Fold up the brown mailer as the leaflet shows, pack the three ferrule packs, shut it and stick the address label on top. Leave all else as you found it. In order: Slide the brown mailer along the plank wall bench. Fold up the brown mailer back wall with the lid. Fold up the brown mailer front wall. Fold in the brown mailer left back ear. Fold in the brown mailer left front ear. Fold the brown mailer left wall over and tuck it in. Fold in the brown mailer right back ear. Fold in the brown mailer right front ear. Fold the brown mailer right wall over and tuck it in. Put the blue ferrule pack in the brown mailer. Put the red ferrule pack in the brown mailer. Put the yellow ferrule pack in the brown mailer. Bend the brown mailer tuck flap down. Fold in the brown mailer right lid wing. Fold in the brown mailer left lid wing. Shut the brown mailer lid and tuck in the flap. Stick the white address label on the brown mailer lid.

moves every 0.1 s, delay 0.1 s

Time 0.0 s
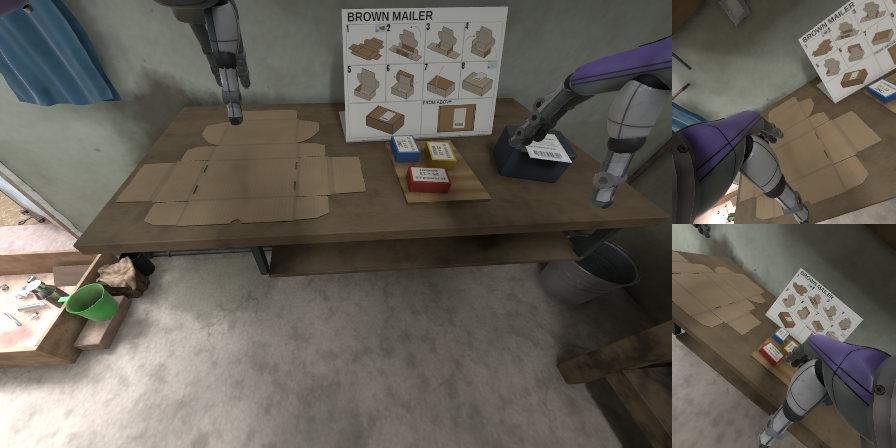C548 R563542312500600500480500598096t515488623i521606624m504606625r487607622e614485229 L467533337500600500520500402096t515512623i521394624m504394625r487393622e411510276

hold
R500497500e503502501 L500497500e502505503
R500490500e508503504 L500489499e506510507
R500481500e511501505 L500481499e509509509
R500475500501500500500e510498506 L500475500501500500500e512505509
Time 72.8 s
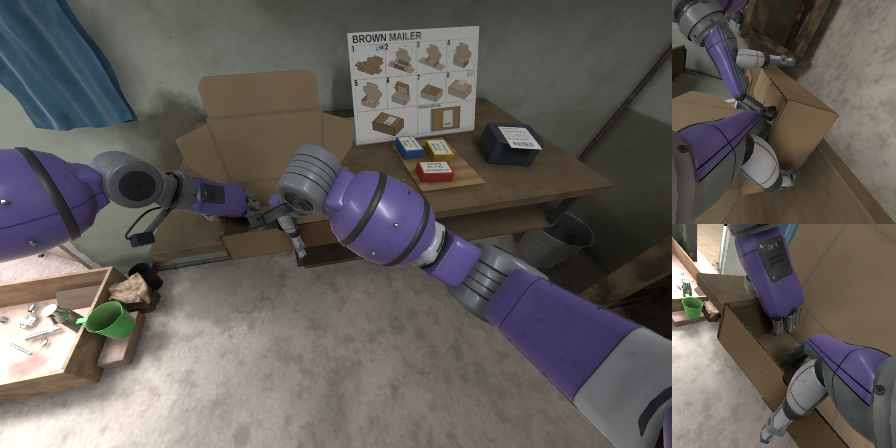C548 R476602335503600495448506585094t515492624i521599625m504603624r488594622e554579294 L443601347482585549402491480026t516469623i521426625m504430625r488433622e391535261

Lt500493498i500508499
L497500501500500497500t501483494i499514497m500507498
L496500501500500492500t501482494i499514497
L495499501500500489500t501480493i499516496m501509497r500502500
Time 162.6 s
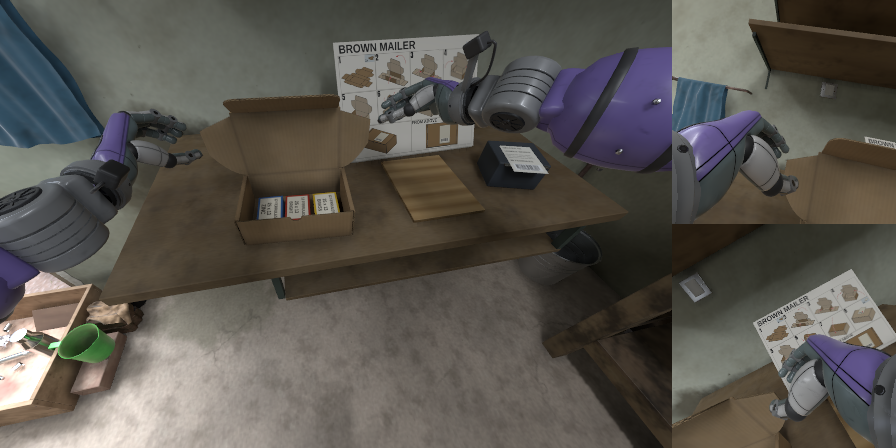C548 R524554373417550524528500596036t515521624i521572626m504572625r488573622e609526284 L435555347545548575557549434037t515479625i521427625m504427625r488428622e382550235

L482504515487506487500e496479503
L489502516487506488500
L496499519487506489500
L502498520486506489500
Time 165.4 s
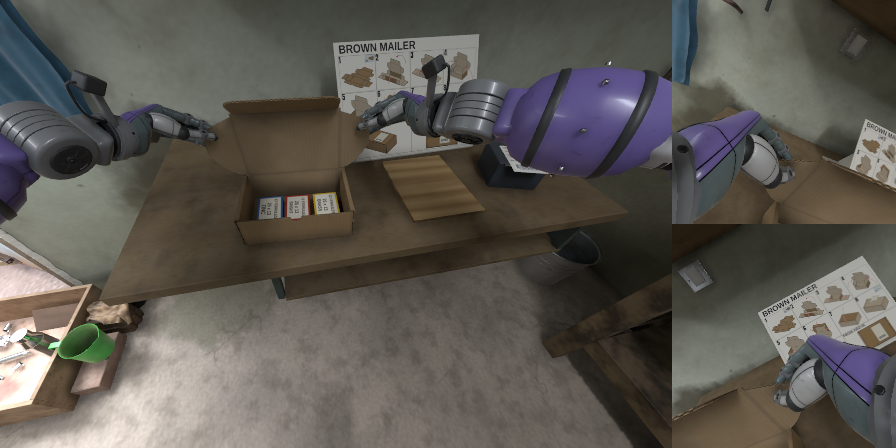C548 R514561376417550525529500596007t515535624i521556625m504558625r488562622e602529291 L437561364574550545552501415008t516465624i521445626m504440625r487442622e386536252

Rt500505500i500496500m500495500 Lt500496500i500504499m500504500
Rt500501500i500499500m500499500 Lt500496500i500502499m500505500
Rt501506498i500499499m500499499r500499500 Lt500501500i500501500m500505500
Rt501510496i500497498m500497498r500498499 Lm500502500
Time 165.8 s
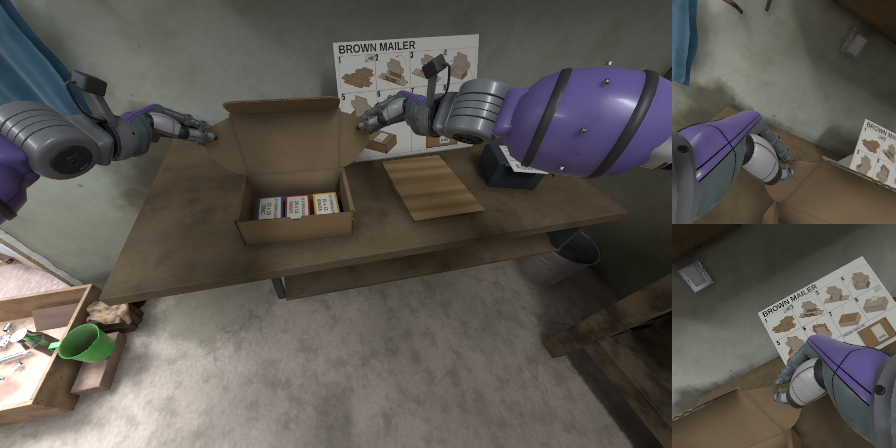C548 R514560376417550525529500596003t515537625i521553625m504556626r488563622e602529291 L437561364574550545552501415001t515463625i521448626m504445625r487440622e386536252

Rt501511496i499496498 Lt501495498i500504499m500500499r500501499
R500500500m501496497 Lt501489497i500505498m500500499r500502499
Rt501510497i500495499m501495498 Lt501487496i499507497m500502498
Lm500504498
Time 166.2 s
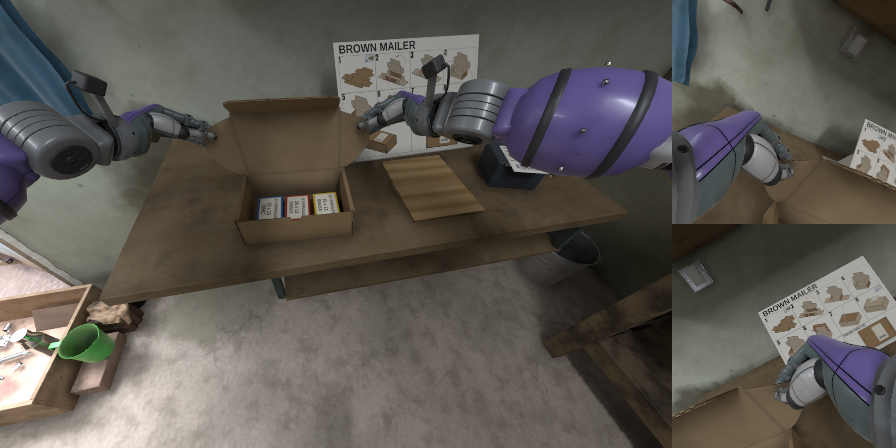C548 R514561376417550525529500596000t515539624i521552625m504556625r488561621e602529291 L437561364574550545552501415000t515461624i521448626m504445625r487441621e386536252

Lt501490497i499508497
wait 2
R499501493501507502500 L502502496500493498500
R498502486502514504500 L504502491502486496500
R496502482502517505500 L506502487504483495500
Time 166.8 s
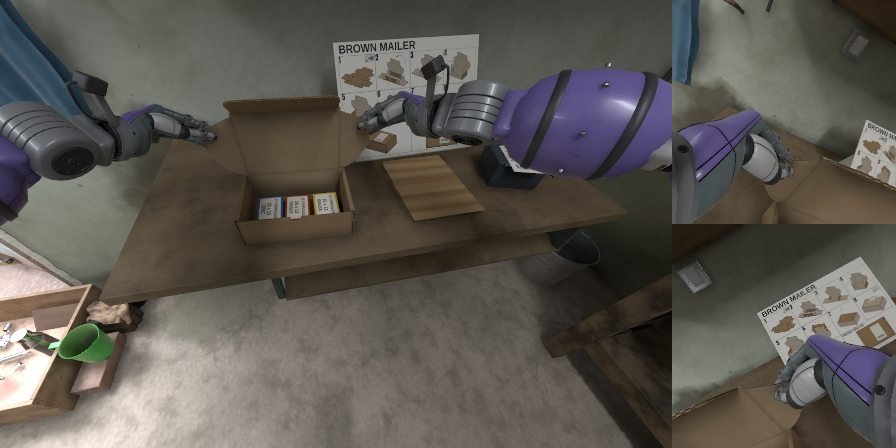C548 R514561374418549531535500594000t515539624i522552625m504556626r488561621e603533290 L438561363572549550557500418000t515461624i521449626m504445625r487441621e385540250

R493502482503517506500 L509502487504482495500
R490502482504517507500 L513502487505482495500
R487501483505517507500 L516502487506483495500
R485501485505516507500e480524513 L518502489507484494500
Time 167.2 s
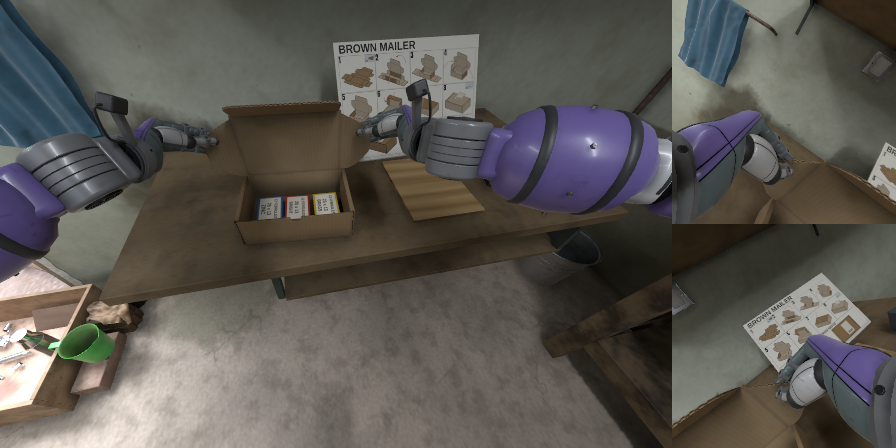C548 R513561368424542550555499583000t514540624i522553625m504556626r488561621e602539290 L440561359560542568575500434000t514461624i521448626m504445625r487441621e386548249

R483501486506515508500t503507498i499493497e474530514 L519501492508485494500
R481502488506514507500e469532514 L520501494508486495500
R480502490506514505500e465532513 L521502495507486496500t501491497m500501500e527531517
R480502491505514504500e461533512 L522502496506486497500e534536517
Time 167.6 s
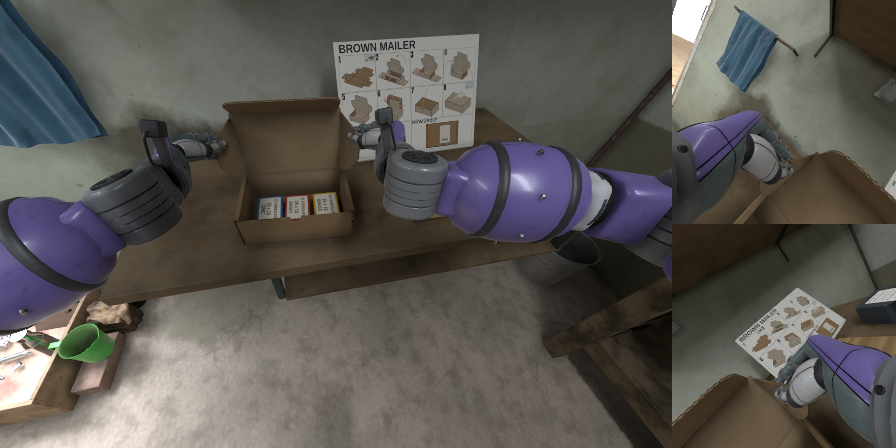C548 R508561363434530569573500569000t515540624i522554626m504554625r488561621e592549296 L445561356546530584588500452000t515461624i521447626m504447624r487442621e392558253

R481503491504512504500e462532508 L521503496505487497500e535535515
R487506487502507503500i499492497m500499500e475528500 L517507490503493498500e525529503
R493511483501502501500e489525492 L512511485e513524491
R496514481e498523488 L508514483
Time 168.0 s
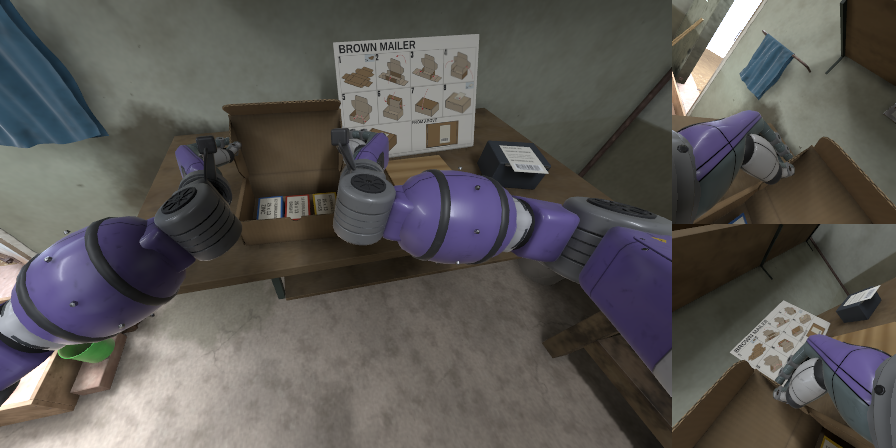C548 R503563359447523582584500554002t516539624i522556626m504556626r488561621e578564297 L452563352530522593595500469002t516461624i522443627m504445625r487442621e405574256

R498516482t500509497m500496498e501523486 L507516483
R499518484e502522484 L506518485e501514484
R499520485499497500500e504522482 L506520486499503500500e503518480
R499521487499496500500e506520481 L505521488499504500500e500514480
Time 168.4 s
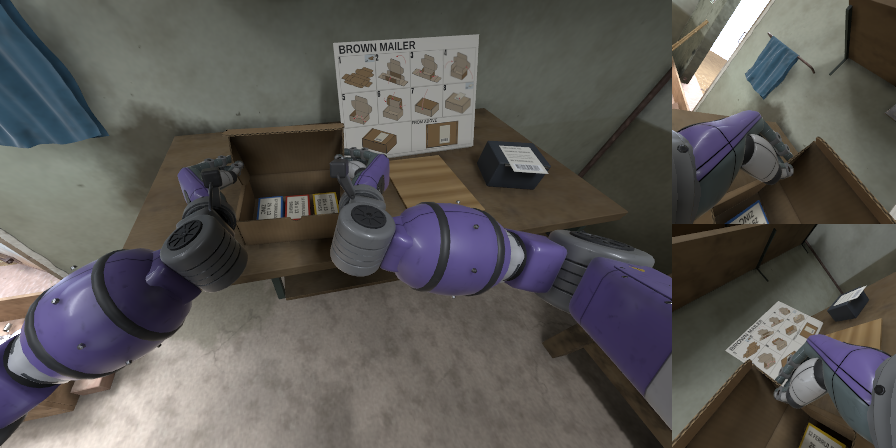C548 R503568353447522582584500554002t515539624i522557626m504556626r488561621e579571293 L453568346530522593595500469002t515461624i522443627m504445625r487442621e405578251

R500522489499495500500e508519480 L503522490499505500500e499512479
R500523490500495500500e509517478 L502523491499506500500e499512477
R501522492500495500500e509514479 L502522493499505501500
R500514495499496500500e506508487 L502515496
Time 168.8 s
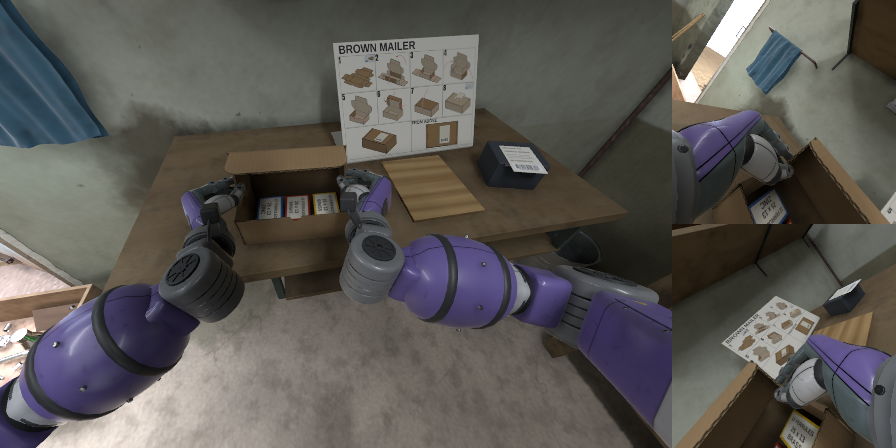C548 R504576347444522580582500558003t515539624i522557626m504556625r488561621e582579284 L453576341535522591594500465003t514462624i522443627m504445625r487442621e405584242

L503508499499502500500i498514495m501501500
R497502500
Rt503509497
L503502501499502500500t501492498i499511497
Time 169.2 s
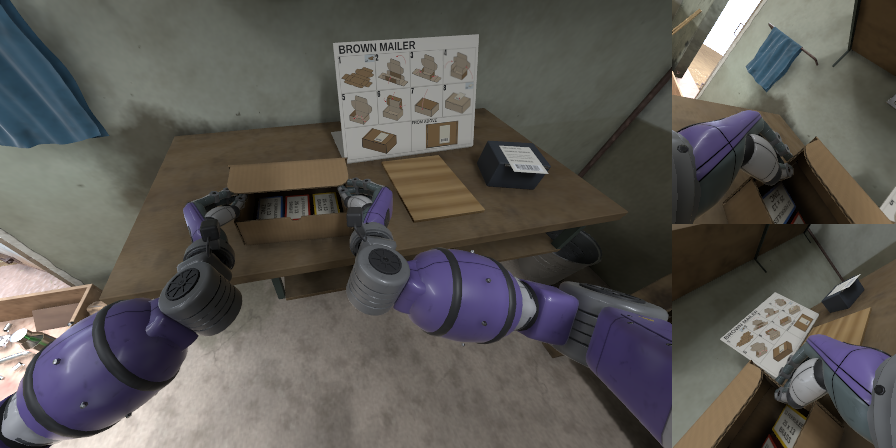C548 R505580346442522578580500560003t514538624i522557626m504556625r488561621e584581281 L453579339536522591593500463003t514462624i521443627m504445625r487442621e405585239

Lt500497499i500504499m500501500
Lt500501500i500499500m500499500r500499500
Li500496501m500498500r500498500
Lt500500499i500497500m500497500r500497500
